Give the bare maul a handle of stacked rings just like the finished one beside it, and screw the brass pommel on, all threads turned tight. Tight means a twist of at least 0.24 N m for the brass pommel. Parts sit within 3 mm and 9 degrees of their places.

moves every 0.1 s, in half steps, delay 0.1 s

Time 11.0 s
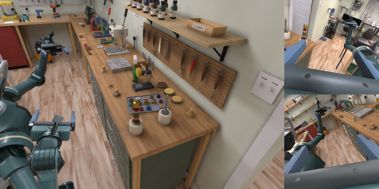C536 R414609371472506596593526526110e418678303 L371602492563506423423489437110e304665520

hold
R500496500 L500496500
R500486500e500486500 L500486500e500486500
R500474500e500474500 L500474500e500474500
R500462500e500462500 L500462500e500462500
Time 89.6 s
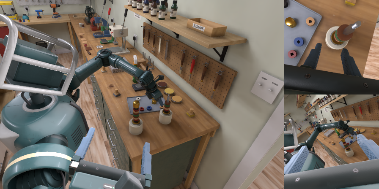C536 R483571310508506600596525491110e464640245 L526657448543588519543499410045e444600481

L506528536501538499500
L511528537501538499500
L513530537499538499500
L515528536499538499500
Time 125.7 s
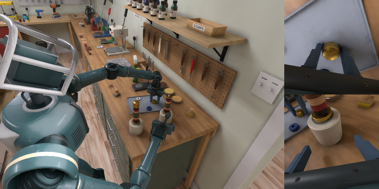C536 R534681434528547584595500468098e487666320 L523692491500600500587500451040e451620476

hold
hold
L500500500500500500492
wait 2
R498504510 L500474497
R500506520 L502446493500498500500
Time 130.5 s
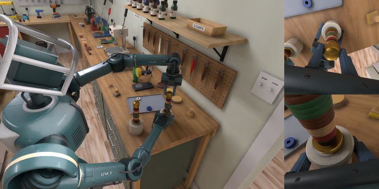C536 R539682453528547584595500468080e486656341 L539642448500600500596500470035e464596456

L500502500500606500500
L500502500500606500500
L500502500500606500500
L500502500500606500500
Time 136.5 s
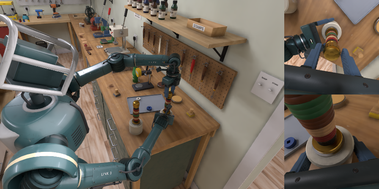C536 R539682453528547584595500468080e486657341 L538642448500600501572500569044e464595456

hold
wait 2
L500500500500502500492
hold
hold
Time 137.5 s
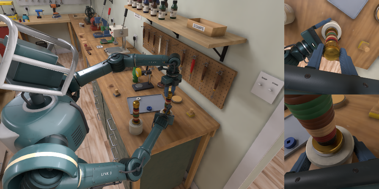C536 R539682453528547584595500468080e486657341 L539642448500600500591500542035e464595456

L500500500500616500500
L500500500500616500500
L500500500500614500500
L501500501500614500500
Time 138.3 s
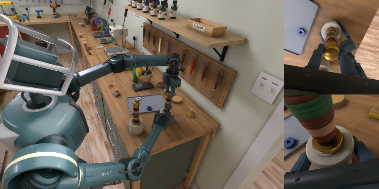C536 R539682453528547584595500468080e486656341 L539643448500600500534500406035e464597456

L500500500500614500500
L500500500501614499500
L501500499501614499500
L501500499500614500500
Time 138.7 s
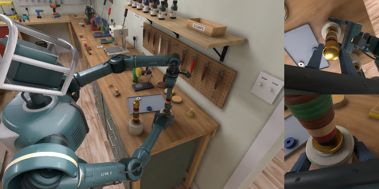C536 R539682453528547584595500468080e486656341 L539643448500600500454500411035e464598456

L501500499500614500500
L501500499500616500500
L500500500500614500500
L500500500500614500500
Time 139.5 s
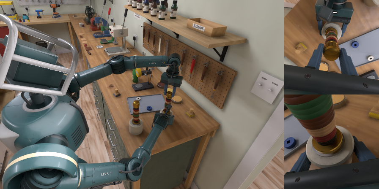C536 R539682453528547584595500468080e486656341 L538643448500600500416500554035e465599456

L500500500500614500500
L500500500500606500500e496494501
L500500500500568500500
L500500500500526500500
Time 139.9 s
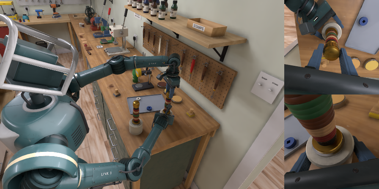C536 R539682453528547584595500468080e486656341 L538643448500600500481500598035e465599457

hold
hold
L500500500500500500510
L500500500500500500509
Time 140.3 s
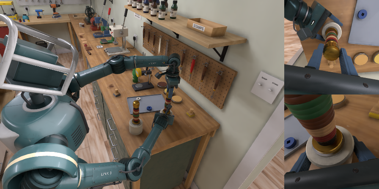C536 R539682453528547584595500468080e486656341 L538643448500600500492500600035e465599457

hold
hold
L500500500500492500500
L500500500500454500500
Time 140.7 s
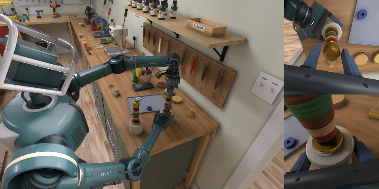C536 R539682453528547584595500468080e486656341 L538643448500600500492500600045e465599457

L500500500500412500500
L500500500500392500500
L501500499500388500500
L501500499500386500500
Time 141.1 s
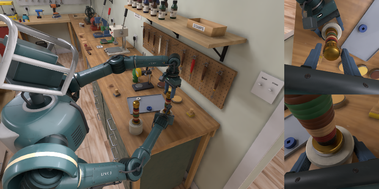C536 R539682453528547584595500468080e486656341 L538643448500600500443500582044e465598456

L500500500500384500500
L500500500500386500500
L500500500500388500500
L500500500500388500500
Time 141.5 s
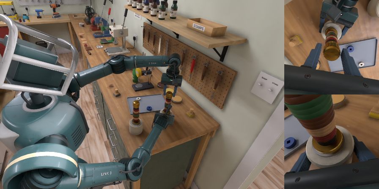C536 R539682453528547584595500468080e486656341 L539643448500600500401500513044e465598456

L501500501500386500500
L501500501501386499500
L500500500501386499500
L500500500499386499500
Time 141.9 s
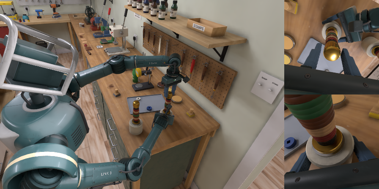C536 R539682453528547584595500468080e486656341 L539643448500600501430500428044e465598456

L500500500499386499500
L500500500500386500500
L499500501500388500500
L499500501500386500500
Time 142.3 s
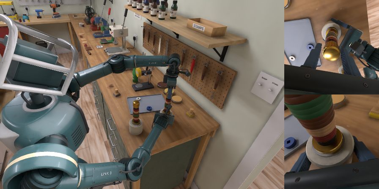C536 R539682453528547584595500468080e486656341 L539643448500600500505500400044e464597456

L499500501500384500500e499490499
L500500500500386500500
L500500500500386500500
L500500500500386500500
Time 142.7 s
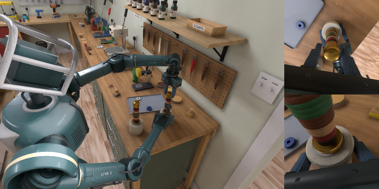C536 R538682453528547584595500468080e486656341 L538643448500600500570500429044e464596456

L500500500500386500500
L500500500500386500500
L500500500500386500500
L499500499500388500500
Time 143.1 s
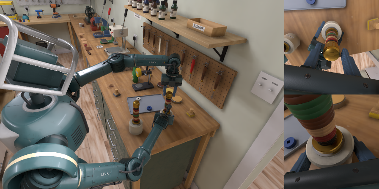C536 R538682453528547584595500468080e486656341 L538643448500600500600500504044e464595456

L499500499500392500500
L500500500500430500500
L500500500500474500500
L500500500
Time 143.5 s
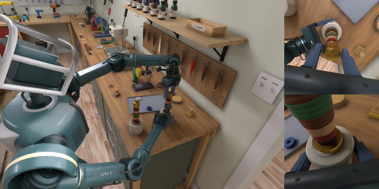C536 R538682453528547584595500468080e486656341 L538643448500600500574500567044e464595456

L500500500500500500485
hold
hold
hold
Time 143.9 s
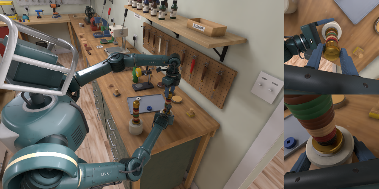C536 R538682453528547584595500468080e486656341 L538643448500600500572500569035e464595456

hold
L500500500500500500492
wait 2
L500500500500546500500
L500500500500594500500
L500500500500612500500
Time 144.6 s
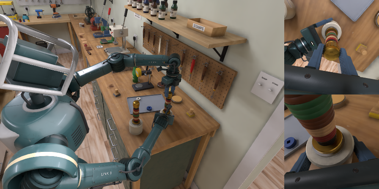C536 R538682453528547584595500468080e486656341 L538643448500600500586500552035e464595456

L500500500500614500500
L500500500500614500500
L500500500500614500500
L500500500500616500500
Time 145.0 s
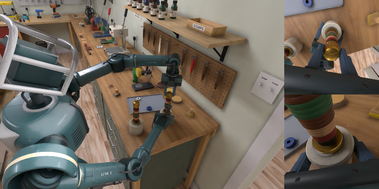C536 R538682453528547584595500468080e486656341 L539643448500600500596500472035e464596456

L500500500500614500500
L500500500500614500500
L500500500500614500500
L500500500500614500500
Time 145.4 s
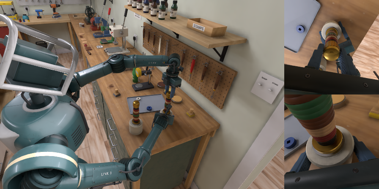C536 R538682453528547584595500468080e486656341 L539643448500600500544500410035e464597456

L500500500500614500500
L500500500500614500500
L501500499500614500500
L501500499501614499500e500496500
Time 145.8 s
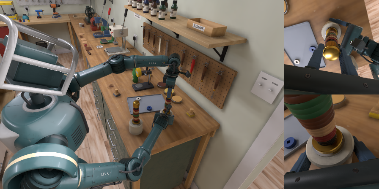C536 R538682453528547584595500468080e486656341 L538643448500600500463500407035e464598456

L501500499501614499500
L501500499500614500500
L500500500500616500500
L500500500501614499500
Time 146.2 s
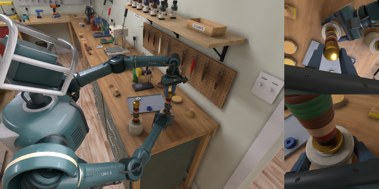C536 R539682453528547584595500468080e486656341 L539643448500600500407500464035e465598456

L500500500501614499500
L500500500500614500500
L500500500500614500500
L500500500500614500500
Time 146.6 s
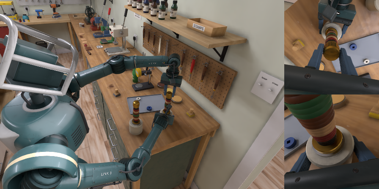C536 R539682453528547584595500468080e486656341 L538643448500600500410500545035e465599457

L500500500500614500500
L500500500500616500500
L500500500500606500500
L500500500500568500500
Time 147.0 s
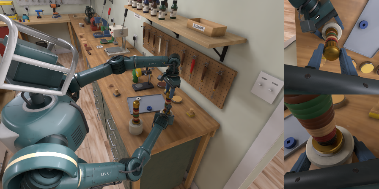C536 R539682453528547584595500468080e486656341 L538643448500600500472500596035e465599457

L500500500500526500500
hold
hold
L500500500500500500510
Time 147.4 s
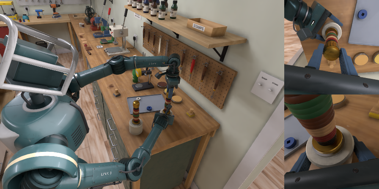C536 R539682453528547584595500468080e486656341 L538643448500600500492500600035e465600457

L500500500500500500509
hold
hold
L500500500500492500500
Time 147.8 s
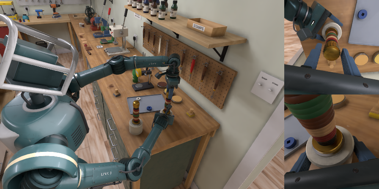C536 R539682453528547584595500468080e486656341 L538643448500600500492500600044e465600457

L500500500500454500500
L500500500500412500500
L500500500500390500500
L500500500500386500500
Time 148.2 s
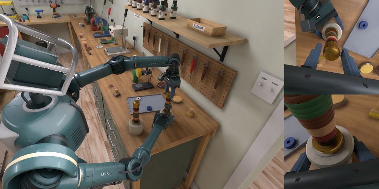C536 R539682453528547584595500468080e486656341 L538643448500600500452500588044e465599457

L501500499500386500500
L501500499500386500500e497490497
L500500500500386500500
L500500500500386500500
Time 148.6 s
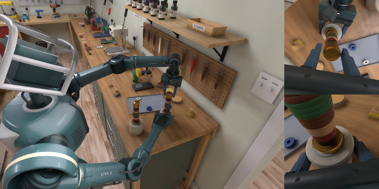C536 R539682453528547584595500468080e486656341 L539643448500600500403500523044e465599456

L500500500500388500500
L501500501500386500500
L501500501500386500500
L500500500500386500500
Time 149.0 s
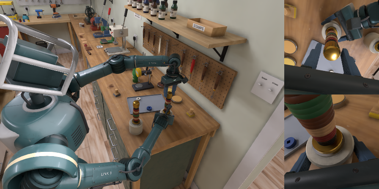C536 R538682453528547584595500468080e486656341 L539643448500600500417500445044e465598456

L500500500501386499500
L500500500501386499500
L500500500500386500500
L500500500499386499500
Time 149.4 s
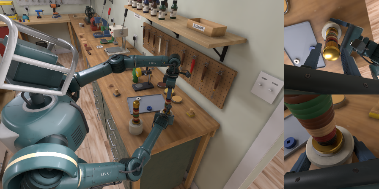C536 R538682453528547584595500468080e486656341 L539643448500600501484501401044e464597456

L499500501500384500500
L499500501500386500500
L500500500500388500500
L500500500500384500500
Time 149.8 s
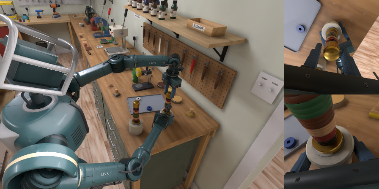C536 R538682453528547584595500468080e486656341 L538643448500600500562500422044e464597456

L500500500500386500500
L500500500500386500500
L500500500500386500500
L500500500500386500500
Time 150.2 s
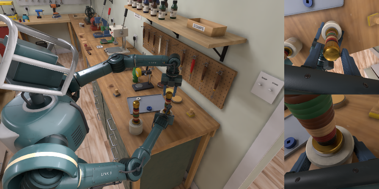C536 R538682453528547584595500468080e486656341 L538643448500600500600500494044e464596456

L500500500500386500500e496490498
L500500500500394500500
L499500499500432500500
hold
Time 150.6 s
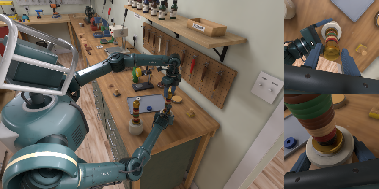C536 R538682453528547584595500468080e486656341 L538643448500600500576500565044e464595455

L500500500500496500500
L500500500500500500485
hold
hold
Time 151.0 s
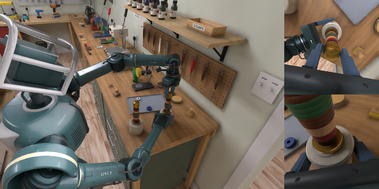C536 R538682453528547584595500468080e486656341 L538643448500600500573500569037e464595456

hold
hold
L500500500500500500494
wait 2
L500500500500546500500
L500500500500592500500
L500500500500614500500
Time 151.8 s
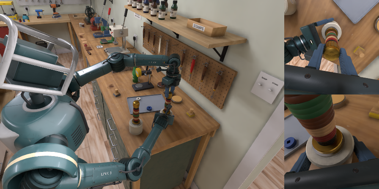C536 R538682453528547584595500468080e486656341 L538643448500600500580500560034e464595456

L500500500500614500500
L500500500500612500500
L500500500500612500500
L500500500500614500500
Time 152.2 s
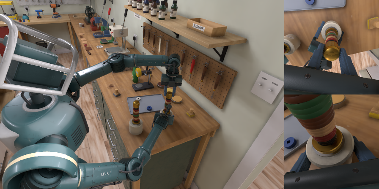C536 R538682453528547584595500468080e486656341 L539643448500600500598500482034e464596456

L500500500500616500500
L500500500500614500500
L500500500500614500500
L500500500500614500500
